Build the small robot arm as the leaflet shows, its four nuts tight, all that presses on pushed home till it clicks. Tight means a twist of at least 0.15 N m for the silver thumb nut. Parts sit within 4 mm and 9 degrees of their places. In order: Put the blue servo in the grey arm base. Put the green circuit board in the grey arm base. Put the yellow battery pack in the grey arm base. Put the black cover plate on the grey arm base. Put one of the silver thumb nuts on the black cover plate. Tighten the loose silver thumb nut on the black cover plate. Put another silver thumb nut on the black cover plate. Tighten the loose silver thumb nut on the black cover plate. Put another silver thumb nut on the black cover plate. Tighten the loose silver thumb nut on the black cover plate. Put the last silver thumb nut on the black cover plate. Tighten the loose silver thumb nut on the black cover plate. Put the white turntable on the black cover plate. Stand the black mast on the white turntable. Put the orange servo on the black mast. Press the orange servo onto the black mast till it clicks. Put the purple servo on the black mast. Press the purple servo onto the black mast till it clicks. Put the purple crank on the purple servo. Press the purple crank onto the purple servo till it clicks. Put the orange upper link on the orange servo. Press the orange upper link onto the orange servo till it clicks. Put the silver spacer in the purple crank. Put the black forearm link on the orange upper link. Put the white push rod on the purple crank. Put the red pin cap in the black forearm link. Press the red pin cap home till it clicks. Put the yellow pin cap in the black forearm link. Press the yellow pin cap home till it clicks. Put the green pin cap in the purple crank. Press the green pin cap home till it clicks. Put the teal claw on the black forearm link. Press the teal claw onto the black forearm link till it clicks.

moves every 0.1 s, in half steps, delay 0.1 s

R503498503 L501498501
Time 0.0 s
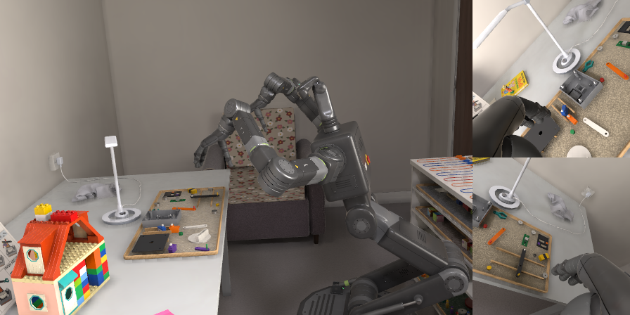C515 R510599739500600500405500530096t515488623i521606624m504606625r487607622l472604602e565567804 L473611651500600500595500470096t515512623i521394624m504394625r487393622l472396602e525607585

R504492501 L504492501
R506480500e490498499 L506480500e496494504
R507466498500500503500e489490497 L507464501500500503500e497484506
R507454498e494478497 L507452501e500470506
R507448501e497470494 L507446501e497464509
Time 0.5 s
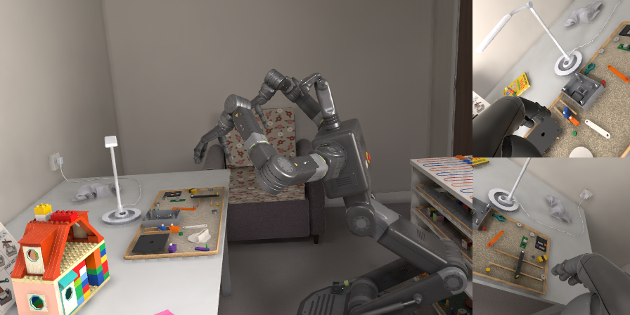C515 R511595739499600500405499530096t515488623i521606624m504606625r487607622l472604602e564566803 L473606650499600500595501470096t515512623i521394624m504394625r487393622l472396602e525606586

R504442501e501464493 L504440501e496460513
R503450503e504464493 L501448501e500460508
R501458501e506466494 L501458501e504462504
R501460501e504468496 L501458501e504466504
R501456501e506464494 L501454501e503464506
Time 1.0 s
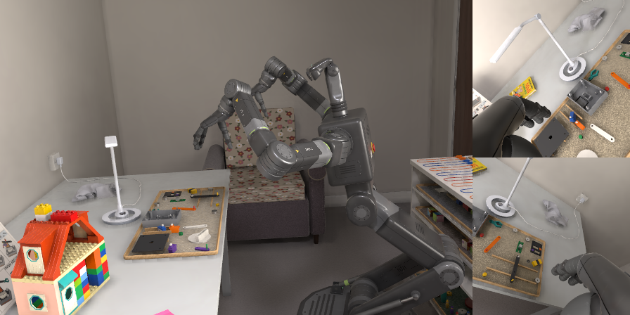C515 R511582739499600500405499530096t515488623i521606624m504606625r487607622l472604602e565557802 L474594650499600500595501470096t515512623i521394624m504394625r487393622l472396602e525595588

R501458501e507464496 L501458501e504462504
R501462501e507466496 L501462501e506466503
R501464501e504468496 L503464503e504468504
R501462501e504466496 L501460501e503466506
R501458501e504464496 L500456503e503462506
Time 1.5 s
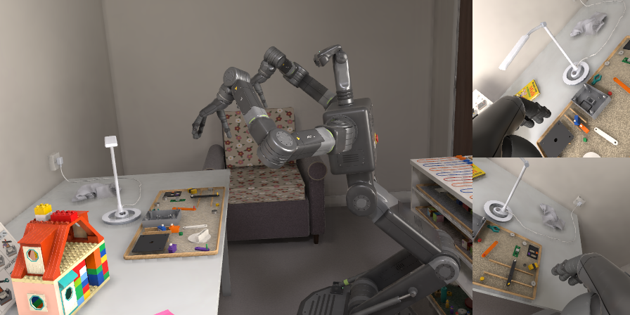C515 R511572739499600500405499530096t515488623i521606624m504606625r487607622l472604602e567549801 L474584650499600500595501470096t515512623i521394624m504394625r487393622l472396602e526586589

R502456504e504462496 L500456503e502462507
R502454504e504462496 L502454504e500462508
R500456503e504462496 L501456501e500466508
R500462503500500500500e501466496 L501462501e500470508
R500474503e499472499 L500472503499500499500e503474506
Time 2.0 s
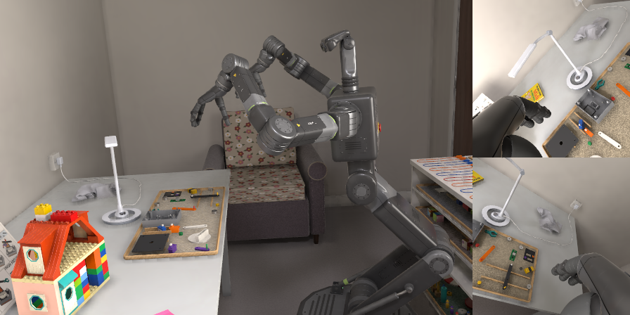C515 R511561739499600500405499530096t515488623i521606624m504606625r487607622l472604602e568539800 L473573650499600500595501470096t515512623i521394624m504394625r487393622l472396602e526577591

R500484503499500499500 L500484503e497486509
Le496500507
R501500501 L501500501500500500500
hold
hold
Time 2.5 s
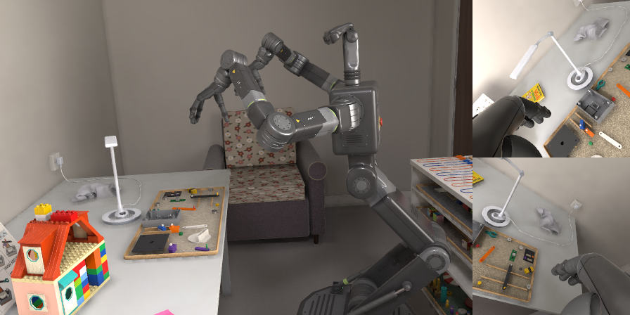C515 R510559739500600500405501530096t515488623i521606624m504606625r487607622l472604602e568535800 L473571651500600500595500470096t515512623i521394624m504394625r487393622l472396602e526574593

hold
hold
Li499500500m500507500r500502500
Li497500500m500533494r500520501l501508504
Li495500500m501555473r501551487l503537506
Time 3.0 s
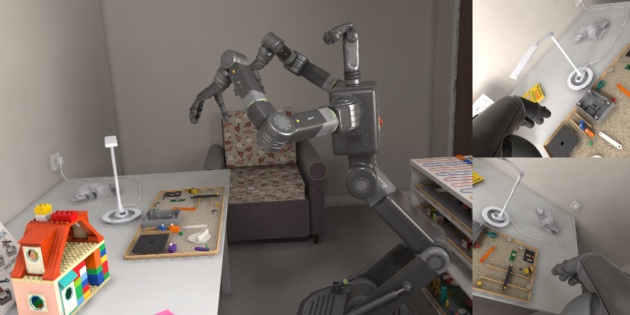C515 R510559739500600500405500530096t515488623i521606624m504606625r487607622l472604602e568535800 L473571650500600500595500470096t515512623i520394624m504399625r488395622l472396602e526574593

Lm502550457r502561457l507561486
Li497500500m502526462r502540448l506552460
Lm501507479r502514464l504525456
Lm500502493l500503475
Lm500500495r500500498l500500492
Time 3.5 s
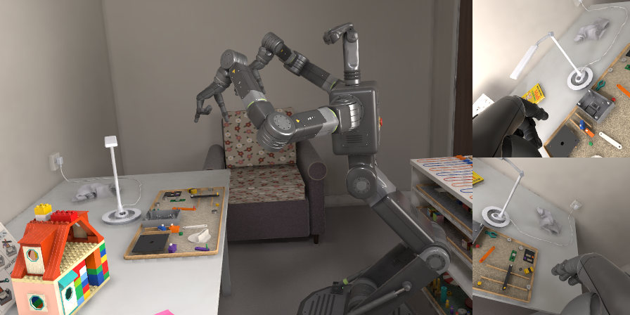C515 R510559739500600500405500530096t515488623i521606624m504606625r487607622l472604602e568535800 L473570650500600500595500470072t515512623i515395624m506456579r490460570l479462567e526574593

R503498506 Lm500500496r500499496l500500495
R506498522496502502500 Ll500500496
R510500545490502502500 Lr500500498
R513500573482500502500
R514502593476498502500 L504496504
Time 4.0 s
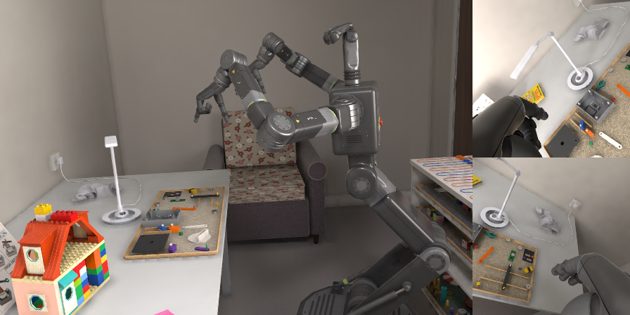C515 R511559745499600495405501531096t515488623i521606624m504606625r487607622l472604602e570537804 L473571650500600500595500470072t515512623i515395624m506456574r490460566l478461560e526574593

R515502611472496504500
R518504620469492506500
R521506620468488508500
R524506614469486509500
R519504599476488510500
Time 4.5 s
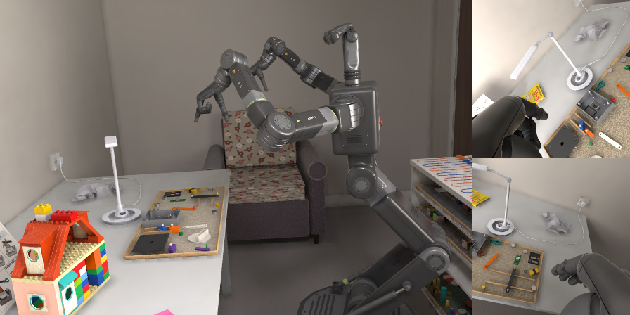C515 R514560769496596472403504525096t515488623i521606624m504606625r487607622l472604602e589553824 L473570651500600500595500470072t515512623i515395624m506456574r490460566l478461560e526574593

R516502579483492509500
R509502542492496506500
R505500513
R501498499500500500500
hold
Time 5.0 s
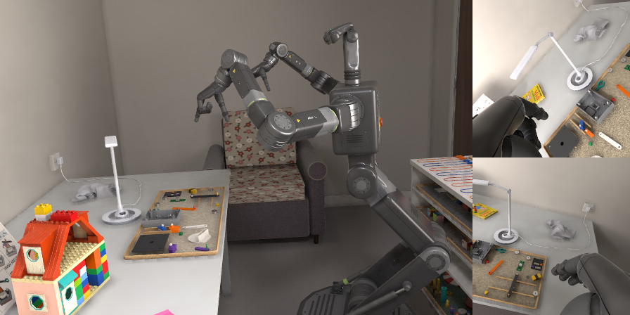C515 R518561785492591459402500518096t515488623i521606624m504606625r487607622l472604602e603562831 L473570651500600500595500470072t515512623i515395624m506456574r490460566l478461560e526574593

hold
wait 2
R503496500
R504496498
hold
R503498500
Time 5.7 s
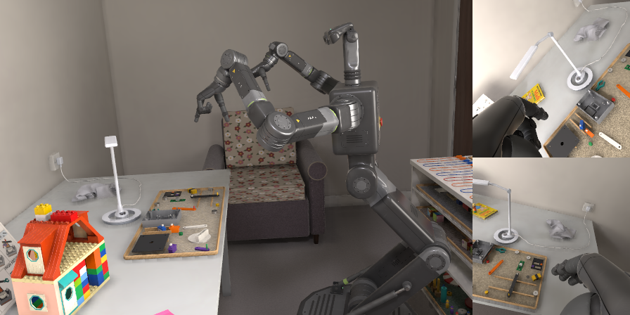C515 R518561785493591459402500518096t515488623i521606624m504606625r487607622l472604602e603562831 L473570651500600500595500470072t515512623i515395624m506456574r490460566l478461560e526574593

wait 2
B502499500
B508495499
B517490497
B526485495
B535480493
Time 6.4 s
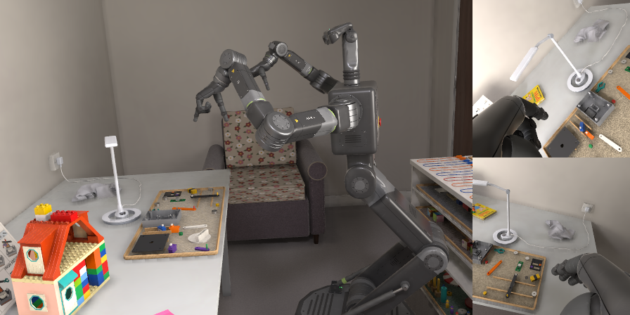C515 R517560787492591460402500518096t515488623i521606624m504606625r487607622l472604602e601562834 L471570653499600500595501470072t515512623i515395624m506456574r490460566l478461560e523574596

B542475492
B548471491
B553468491
B556467490
B559466489
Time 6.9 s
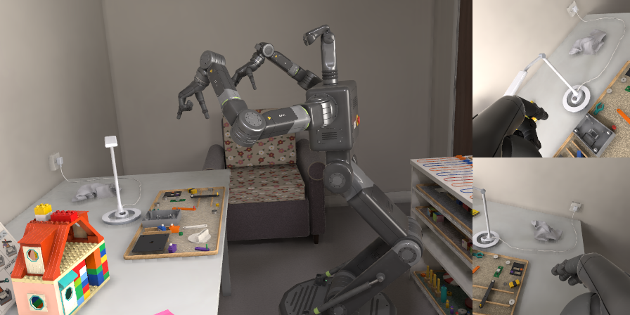C515 R501561811491591460402500521096t515488623i521606624m504606625r487607622l472604602e587562854 L451570678500600500594500467072t515512623i515395624m506456574r490460566l478461560e502574619

B560465489
B559465489
B557466490
B554468490
B549471491
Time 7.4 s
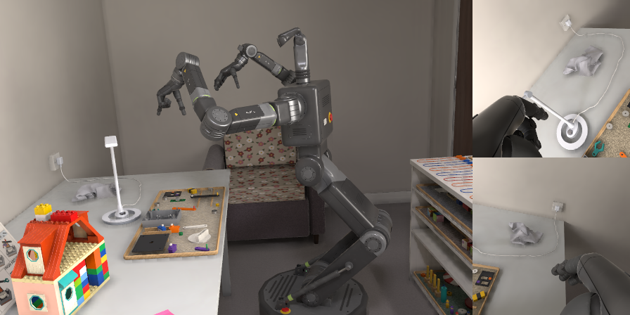C515 R481561843490591460403500525096t515488623i521606624m504606625r487607622l472604602e569562882 L426571712500600500593500463072t515512623i515395624m506456574r490460566l478461560e475574650

B543475492
B536479494
B528484495
B518489497
B509495498
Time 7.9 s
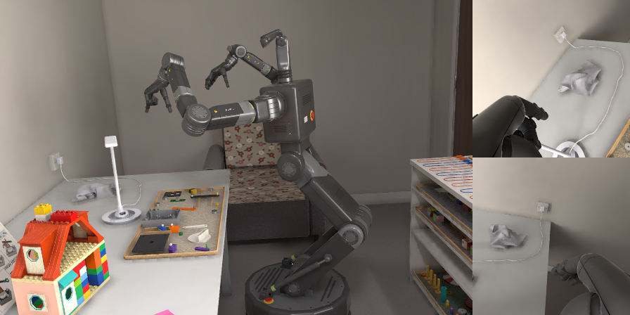C515 R468561866489591460404501528096t515488623i521606624m504606625r487607622l472604602e558562901 L410570736500600499592500461072t515512623i515395624m506456574r490460566l478461560e457574672

hold
hold
hold
hold
hold
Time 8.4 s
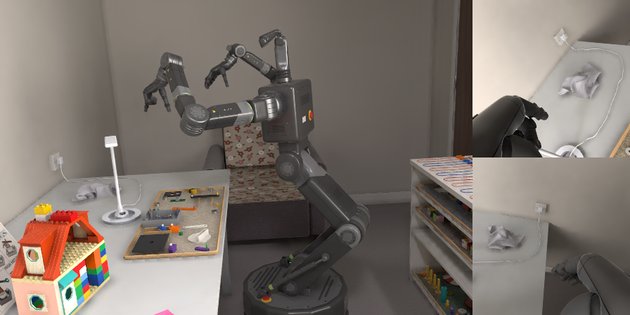C515 R468560866488591460404500528096t515488623i521606624m504606625r487607622l472604602e557562903 L409570737499600500592501461072t515512623i515395624m506456574r490460566l478461560e455574675

hold
hold
hold
L505512486499496501500t500497501i500508502
L508530472497492503500t500491501i500513501
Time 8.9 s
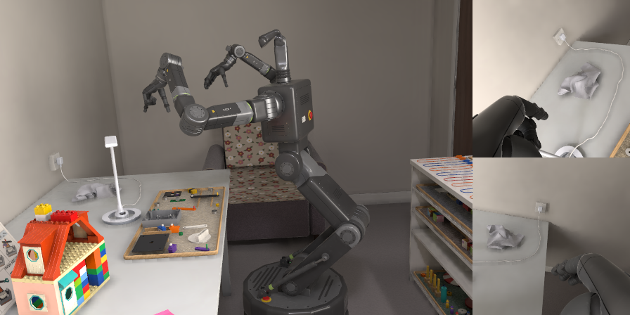C515 R467561867489591460404500528096t515488623i521606624m504606625r487607622l472604602e557562903 L409570738500600500592500461072t515512623i515395624m506456574r490460566l478461560e455574675

L512550456496486504500t500489501i500515501
L514564444494480506500t500488500i500511500
L518578434493474504500t500488500i500512500
L521586432492472506500t500488500i500512500
L518588432492468506500t500487500i500511500
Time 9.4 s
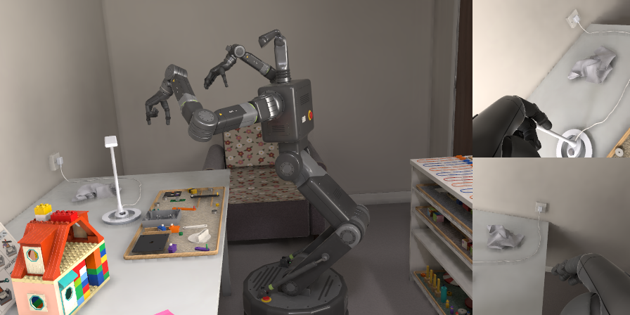C515 R467561867489591460404500528096t515488623i521606624m504606625r487607622l472604602e557562903 L411584726496600495597502474046t515497624i515415626m506456574r490460566l478461560e466578662

L515592432490466504500t500489500i500512500
L511590433492466503500t500490500i500511500
L507592432492464503500t500491500i500506500
L503588431492464503500t500491500i500504500
L500588428493464502500t500496499i500508498r500500499
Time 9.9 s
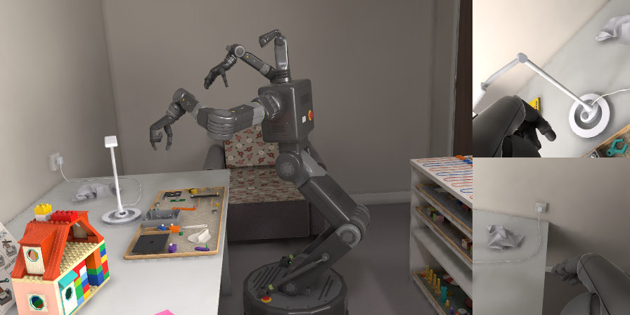C515 R467561867489591460404500528096t515488623i521606624m504606625r487607622l472604602e557562903 L414606710495599487600505500022t515481624i515431626m506457574r490460566l478461560e482576649

L500586425494464500500t501482495i503522493m500500497r500500497l501499498
L498584421497464500500t500498500i500499500m500500501r500499500l501500500
L499580417499464501500t500493499i500503499m500500499r500499500l500500499
L499576414501466501500t499506502i498488503m500500502r500500501l500500501
L504574412504468501500
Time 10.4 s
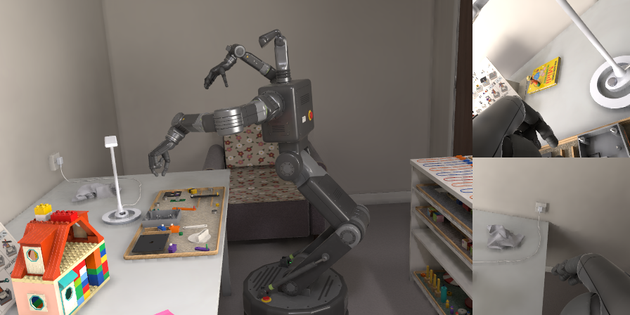C515 R467561867489591460404500528096t515488623i521606624m504606625r487607622l472604602e557562903 L414630688500598482594507534005t515468623i516441624m506456574r490459565l479461559e489572646

L506572409507470501500m500500501
L511572411510472504500
L512572415514474505500
L512574429517476505500
L512570450517480505500
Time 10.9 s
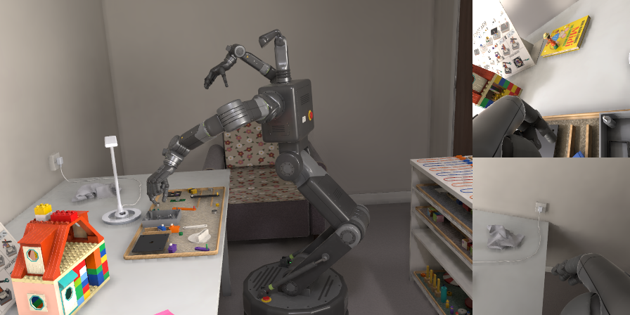C515 R467560867489591460404500528096t515488623i521606624m504606625r487607622l472604602e557562903 L415650666502600490581504558012t515472624i515434625m506456575r490460566l479461559e493567644

L508560474513486504500
L503544491
L500522500503498500500
L501506501
hold
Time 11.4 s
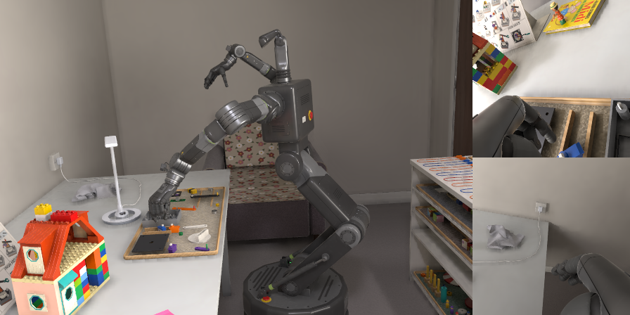C515 R467560867489591460404500528096t515488623i521606624m504606625r487607622l472604602e557562903 L416664659500600500575500566012t515472624i515434625m506456575r490460566l479461559e492570645

hold
hold
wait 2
L499496501
hold
L500496503
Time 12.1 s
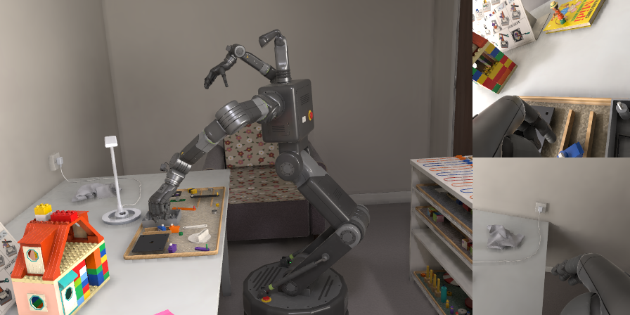C515 R467560867489591460404500528096t515488623i521606624m504606625r487607622l472604602e557562903 L416664659500600500575500566012t515472624i515434625m506456575r490460566l479461559e492569645

hold
hold
hold
L499504501
L499512504499500501500
L499518504
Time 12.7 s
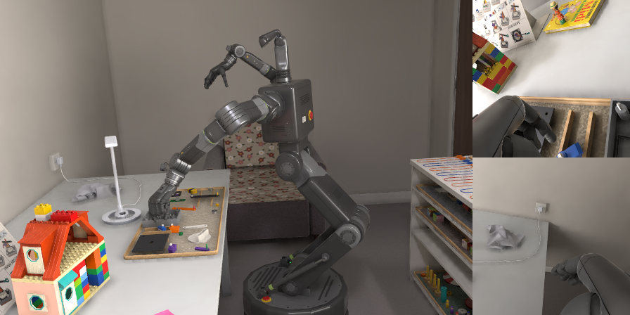C515 R467560867489591460404500528096t515488623i521606624m504606625r487607622l472604602e557562903 L416664659500600500575500566012t515472624i515434625m506456575r490460566l479461559e492570645

L499518504
L500516503
L501514501
L501512501
L501512501
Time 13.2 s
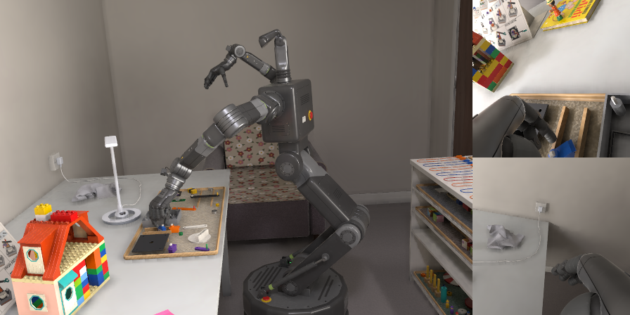C515 R467560867489591460404500528096t515488623i521606624m504606625r487607622l472604602e557562903 L416669660499600500575501566012t515472624i515434625m506456575r490460566l479461559e490573646

L500512503
L500508500
L500504500
hold
Lt500497500i500501500
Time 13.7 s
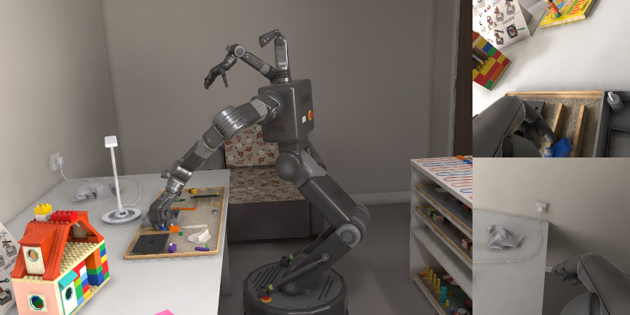C515 R467560867489591460404500528096t515488623i521606624m504606625r487607622l472604602e557562903 L416671660499600500575501566012t515473624i515434625m506456575r490460566l479461559e489574646

Lt500495500i500504500
hold
Lt500495500i500504500
Lt500494500i500504500
Li500499500
Lt500492499
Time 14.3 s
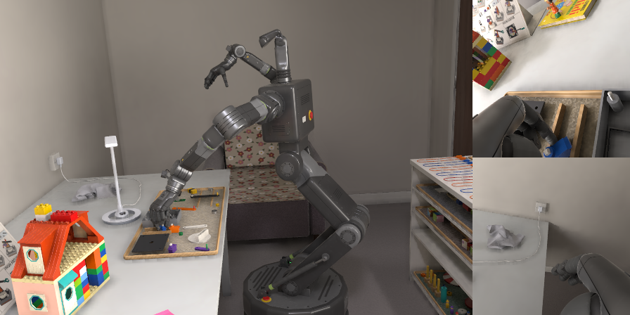C515 R468560867488591460404500528096t515488623i521606624m504606625r487607622l472604602e557562903 L416671660500600500575500566009t515471625i515438626m506456575r490460566l479461559e489574646

Lt501491499
hold
Lt500495498i500505499
Lt500485495i502516495m500500497r500500498l500500498
Lt502476490i505525490r500500497
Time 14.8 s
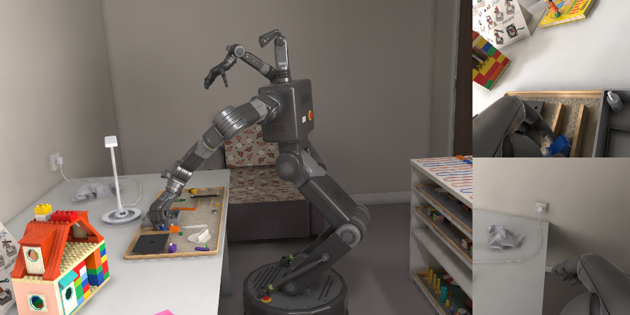C515 R467561867489591460404500528096t515488623i521606624m504606625r487607622l472604602e557562903 L416672660500600500575500566004t516465625i515436625m506456575r490460566l479461559e489574646

Lt502472487i505527488m500500497r500500497l501500497
L500492500m500500497r500500497
L499486501m500500497r500500497l501499498
L500480500t503473488m500500497r500500497l501499498
L500474500m500500497r500500497l500500498
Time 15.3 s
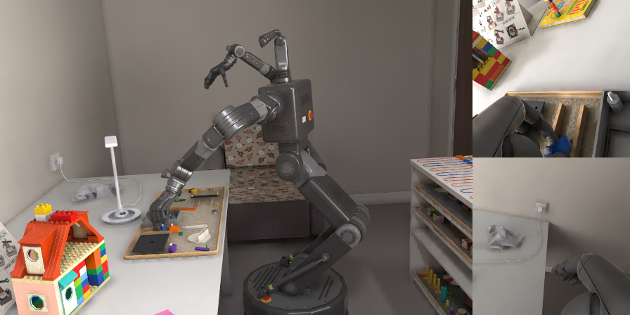C515 R467560867489591460404500528096t515488623i521606624m504606625r487607622l472604602e557562903 L416671660500600500575500566001t515464624i517439625m506456570r490460561l479461556e489574646

L501472501m500500497l500500498
L501476501m500500497r500499497l500500498
L500486503
Lt506473488m500500497l500499498
L500498503
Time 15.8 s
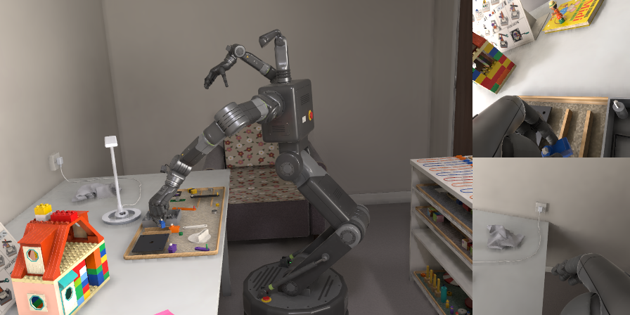C515 R467560867489591460404500528096t515488623i521606624m504606625r487607622l472604602e557562903 L416666659499600500575501566001t513464624i517439625m506456565r491459558l479460553e491571645

Lm500499498r499499499
hold
L500492500499504499500
L500482500500510497500r500498499l500499500
L500474503501518496500
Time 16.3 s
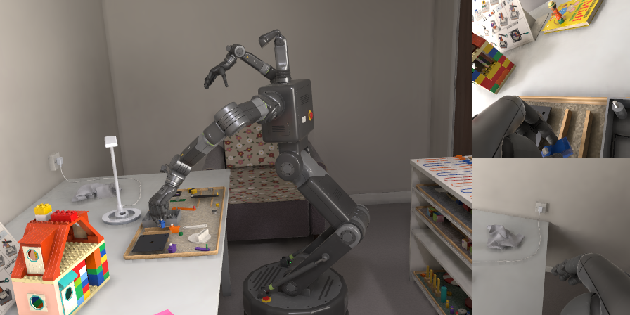C515 R467560867489591460404500528096t515488623i521606624m504606625r487607622l472604602e557562903 L416665660500600499575501566001t514464624i517439625m506455562r490458556l478459551e491571645

L499472507503528491500e515482495
L499476507501534490500e515484495
L497480509503538491500t507473488e515488495
L499480510503538491500
L499484513503538491500
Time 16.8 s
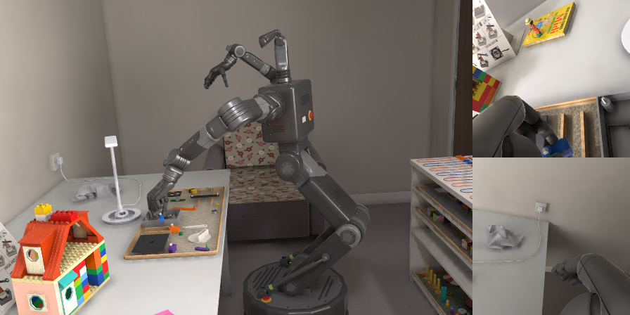C515 R467560867489591460404500528096t515488623i521606624m504606625r487607622l472604602e557562903 L416660661507600500589494545002t514464624i517439625m506455562r490457556l478458551e495566644

L500486514501540493500
L500486514501540496500
L500486517501540496500
L499488518501538496500
L499490518501540496500
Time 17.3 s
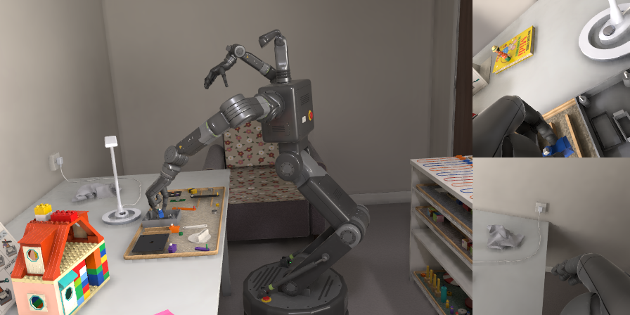C515 R467560867489591460404500528096t515488623i521606624m504606625r487607622l472604602e557562903 L416657664512599498599488512002t516464624i517439625m506455562r490457556l478458551e497564644

L500492517500540497500
L502490518500540497500
L503492520500540497500
L500492520500540500500
L499494521500540500500
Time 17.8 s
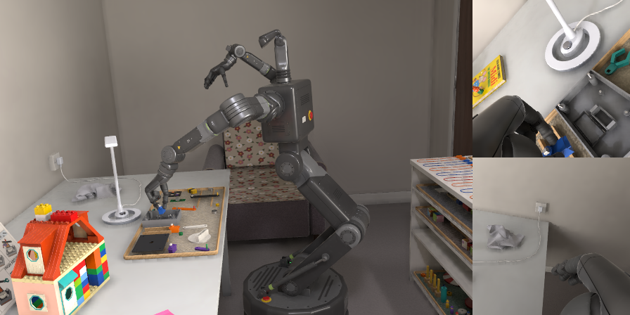C515 R467560867489591460404500528096t515488623i521606624m504606625r487607622l472604602e557562903 L416655668514599494596485478002t516464624i517439625m506455562r490457556l478458551e496563644

L499494521500540500500
L501496523500540500500
L502496521500540500500
L502496521500540500500
L499496521501540499500
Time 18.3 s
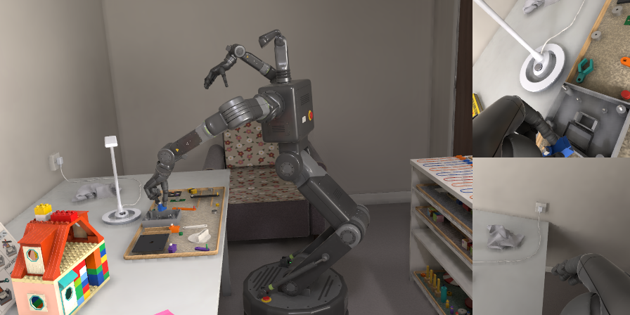C515 R467560867489591460404500528096t515488623i521606624m504606625r487607622l472604602e557562903 L416654673511599489583485446002t516464624i517439625m506455562r490457556l478458551e495566644

L499496521503540500500
L499498521503540500500
L501500523501540501500
L498500523503540500500
L498500523506538500500
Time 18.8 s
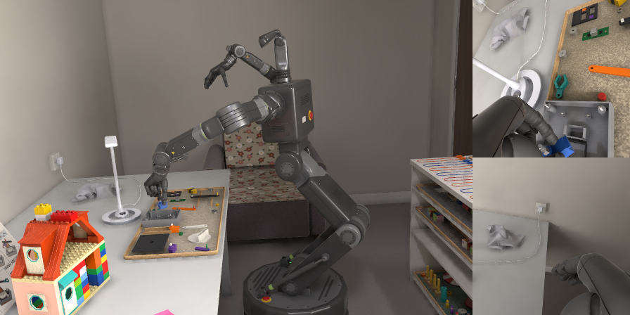C515 R467560867489591460404500528096t515488623i521606624m504606625r487607622l472604602e557562903 L416654679507599488558486420002t516464624i517439625m506455562r490457556l478458551e492570645

L496502521506538500500
L498504520507538501500
L498508520508538500500
L498512517513538498500
L498516514514536500500
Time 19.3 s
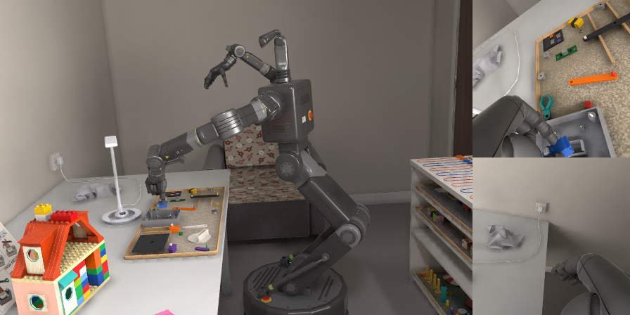C515 R467560867489591460404500528096t515488623i521606624m504606625r487607622l472604602e557562903 L415655683503600491531491405002t516464624i517439625m506455562r490457556l478458551e486576647

L497520509514534500500
L499524507513528498500
L500526503507516498500
L501522501503506500500
hold
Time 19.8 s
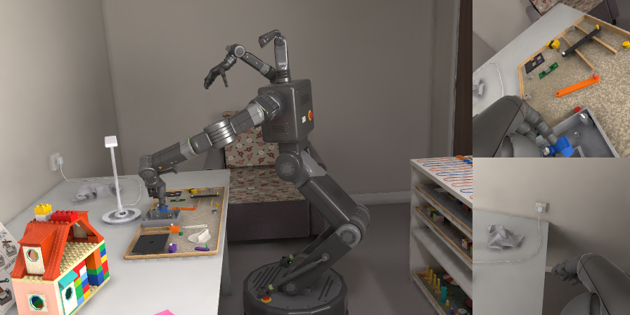C515 R467561867489591460404500528096t515488623i521606624m504606625r487607622l472604602e557562903 L414661686503600502502502400002t516464624i517439625m506455562r490457556l478458551e480585652

hold
hold
hold
L500502500499504501500
L500506500497508503500
L501508501499508504500
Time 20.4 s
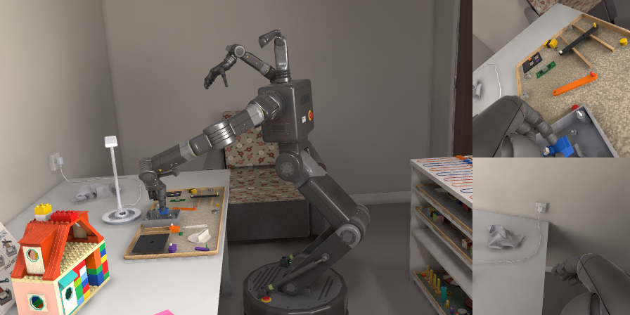C515 R467560867489591460404500528096t515488623i521606624m504606625r487607622l472604602e557562903 L414663686503600503501503400002t516464624i517439625m506455562r490457556l478458551e479586652

L503506500499508504500
L503504500
hold
hold
hold
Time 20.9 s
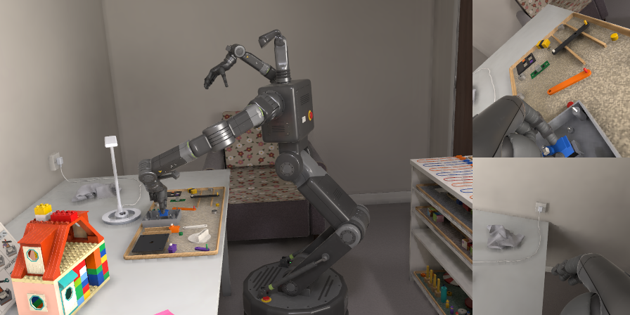C515 R467561867489591460404500528096t515488623i521606624m504606625r487607622l472604602e557562903 L414665686501600501495501400002t516464624i517439625m506455562r490457556l478458551e479586653

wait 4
L501498501
L501500501499502501500
L501502501499504501500
L501502501
L501502501
hold
L501500501
